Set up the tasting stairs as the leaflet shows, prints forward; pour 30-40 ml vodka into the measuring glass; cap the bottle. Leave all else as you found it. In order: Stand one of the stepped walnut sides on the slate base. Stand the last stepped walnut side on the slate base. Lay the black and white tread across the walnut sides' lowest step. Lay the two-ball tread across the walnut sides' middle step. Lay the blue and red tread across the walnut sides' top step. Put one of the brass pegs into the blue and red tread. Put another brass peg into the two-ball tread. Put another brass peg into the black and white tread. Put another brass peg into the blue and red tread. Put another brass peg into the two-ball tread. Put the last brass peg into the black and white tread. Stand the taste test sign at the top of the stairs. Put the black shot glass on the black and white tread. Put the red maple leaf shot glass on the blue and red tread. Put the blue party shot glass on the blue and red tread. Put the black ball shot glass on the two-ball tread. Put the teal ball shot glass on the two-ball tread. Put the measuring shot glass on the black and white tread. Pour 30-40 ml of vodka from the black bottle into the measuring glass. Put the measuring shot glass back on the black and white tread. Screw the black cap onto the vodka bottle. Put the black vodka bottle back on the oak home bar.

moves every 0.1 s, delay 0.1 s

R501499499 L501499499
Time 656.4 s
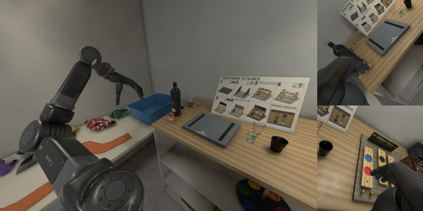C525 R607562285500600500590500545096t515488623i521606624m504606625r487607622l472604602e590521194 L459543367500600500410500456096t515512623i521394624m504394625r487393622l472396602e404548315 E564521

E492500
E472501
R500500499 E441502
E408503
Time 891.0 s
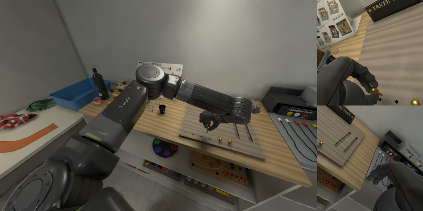C537 R618571259503600508536491593072t515503625i524590626m506590625r490540566l479539559e619550159 L558606343500600500521500402006t516465624i524443626m507444626r490459558l479460553e488539335 E537534

L458487535500492500500
L459489534500492500500t500489497i499505498m499506497r500499499l500499499
L459487534500492500500
L459487534500492500500e465496504
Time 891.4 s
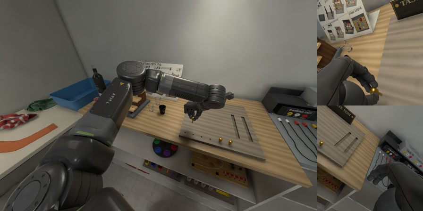C537 R618572259503600508536491593072t515503625i524590626m506590625r490540566l479539559e619550158 L541602358500600500532500405006t516465624i523443625m506444626r490459557l478459552e472537339 E537534

L458488534500492500500r499499499e465495502
L457488535500492500500e466497501
L458488535500492500500e467499500
L458489534500492501500e471500499
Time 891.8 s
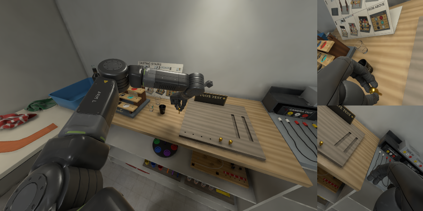C538 R618571259503600508536491593072t515503625i524590626m506590625r490540566l479539559e619550158 L524596372501600500543500410006t515465625i524443625m506444626r490457556l478459551e457536340 E537534

L459488534500492501500e473500498
L459487534501493500500e475499497
L459488535501493500500
L458488535500492500500
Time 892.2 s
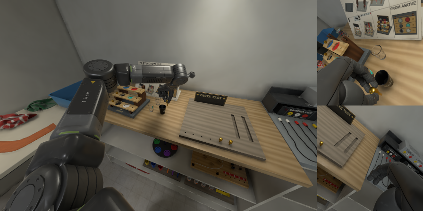C538 R618571259503600508536491593072t515503625i524590626m506590625r490540566l479539559e619550158 L507592386500600500552500415006t515465625i524443625m506444626r490457556l478459551e445536339 E537534

L459487535500492500500
L459488534501492500500
L459488534501492500500e489499497
L459488533500492501500e494499498
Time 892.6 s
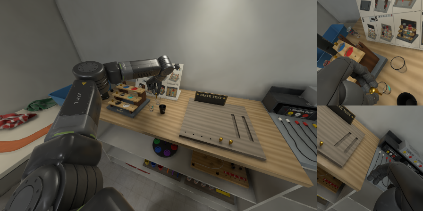C538 R618571259503600508536491593072t515503625i524590626m506590625r490540566l479539559e619550158 L490587401500600500562499421006t515465625i524443625m506444626r490457556l478459551e438537338 E537534

L459488534500492501500e498500499
L460489534501492500500t500487496i499506498m500507497e502501501
L460488534501492500500t500486495i499507498e506500501
L462490531501493500500t500485495m500508497e509501502
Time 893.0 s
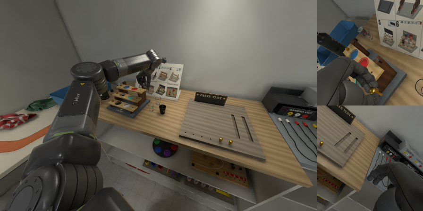C538 R618571259503600508536491593072t515503625i524590626m506590625r490540566l479539559e619550158 L473582415500600499570499429006t515465625i524443625m506444626r490457556l478459551e437537338 E537534

L474499521501495501500
L487508511i498507497m500508496
L497508503
Lt500490497i499505498m500506497
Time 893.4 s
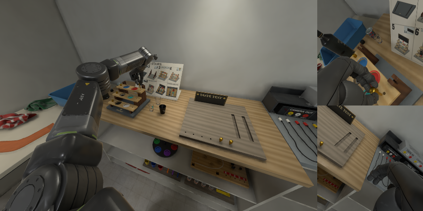C538 R618571259503600508536491593072t515503625i524590626m506590625r490540566l479539559e619550158 L462582424500600499575500434006t515464624i524444625m506444626r490457556l478459551e441538339 E537534

hold
L500498499
hold
L500501500
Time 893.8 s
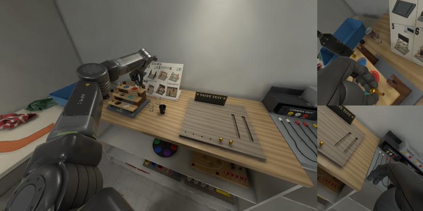C538 R618571259503600508536491593072t515503625i524590626m506590625r490540566l479539559e619550158 L461583425500600500575500434006t515465625i524444625m506444626r490457556l478459551e440539339 E537534

L501504501
L500504501
L499502500
L498501499
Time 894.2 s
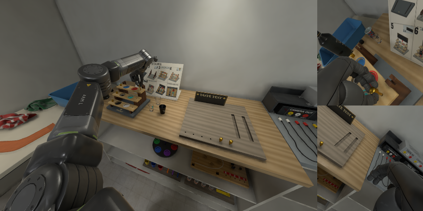C538 R618571259503600508536491593072t515503625i524590626m506590625r490540566l479539559e619550158 L462584425500600500575500434006t515465625i524444625m506444626r490457556l478459551e441539339 E537534

L498501499
L499501499
L499501499
L500501499
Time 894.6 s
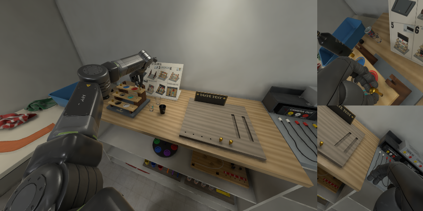C538 R618571259503600508536491593072t515503625i524590626m506590625r490540566l479539559e619550158 L461585425500600500575500434006t515465625i524444625m506444626r490457556l478459551e440540339 E537534

L500501499
hold
hold
hold
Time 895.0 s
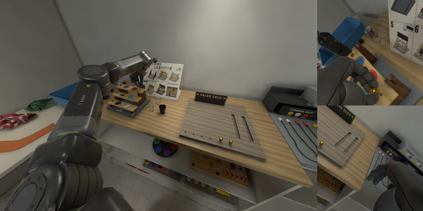C538 R618571259503600508536491593072t515503625i524590626m506590625r490540566l479539559e619550158 L461586425500600500575500434006t515465625i524444625m506444626r490457556l478459551e440540339 E537534

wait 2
L501499498
hold
L501498499
hold
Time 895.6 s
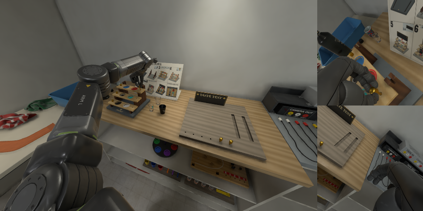C538 R618571259503600508536491593072t515503625i524590626m506590625r490540566l479539559e619550158 L461586425500600500575500434006t515465625i524444625m506444626r490457556l478459551e440540339 E537534

hold
L500500498501500501500
L501502497502500501500
L500503497
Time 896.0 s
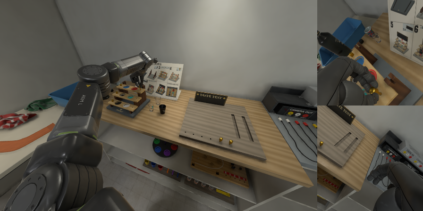C538 R618571259503600508536491593072t515503625i524590626m506590625r490540566l479539559e619550158 L461586425499600501575502434006t515465625i524444625m506444626r490457556l478459551e440540339 E537534

L500503498
L499503499500499501500
L500504500
L500505500500500500500
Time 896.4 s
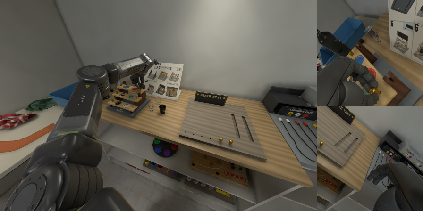C538 R618571259503600508536491593072t515503625i524590626m506590625r490540566l479539559e619550158 L462588424498600502576503435006t515465625i524444625m506444626r490457556l478459551e439541339 E537534

L500505499t501489496i498505498
L499505499
L499504499
L500503499
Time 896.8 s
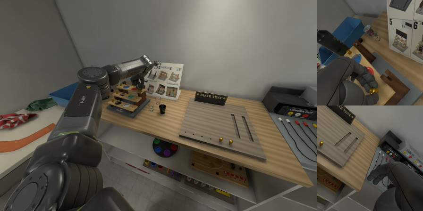C538 R618571259503600508536491593072t515503625i524590626m506590625r490540566l479539559e619550158 L461591424498600502576503435006t515465624i524443625m506444626r490457556l478459551e439542339 E537534

hold
L500500499
hold
hold
hold
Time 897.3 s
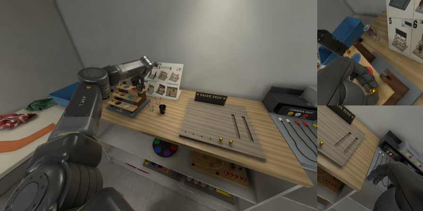C538 R618571259503600508536491593072t515503625i524590626m506590625r490540566l479539559e619550158 L462592424498600502576503435006t515465624i524443625m506444626r490457556l478459551e439542340 E537534

Lt501492498i499504499m500504498
Lt500497500i500501500m500501500
Lt500501500i500499500m500499500
Lt500501500i500499500m500499500
Lt500502500i500498500m500498500
Lt500502500i500498500m500497500
Lt500506500i500494500m500492500r500501501l500501501
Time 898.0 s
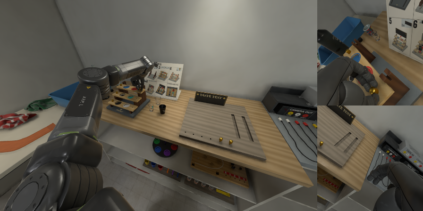C538 R618571259503600508536491593072t515503625i524590626m506590625r490540566l479539559e619550158 L461592424498600502576503435010t515467625i524441625m506442626r490457556l478459551e439542340 E537534

Lt500509500i500492500m500491500r501503503l501502503
Lt500510499m500493499r500502506l501502505
Lt500508499r500501504l501501503
Lt500503500r500500503l500500502
